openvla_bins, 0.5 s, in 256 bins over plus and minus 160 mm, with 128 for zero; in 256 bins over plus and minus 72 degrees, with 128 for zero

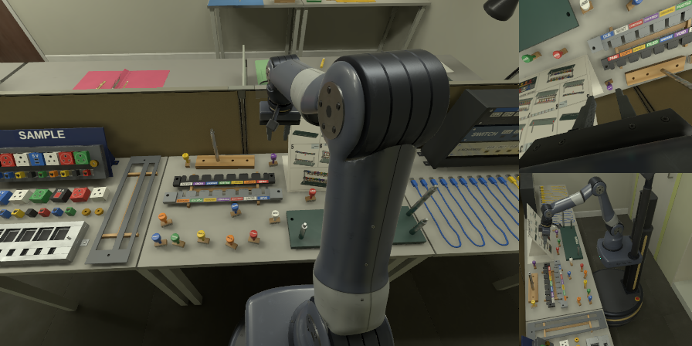R 56 -115 719, 0 50 86, -100 0 0, 38. Head -3 50. Camera 717, 0 -64 -77

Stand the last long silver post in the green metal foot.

29 100 166 128 128 127 88 128 128
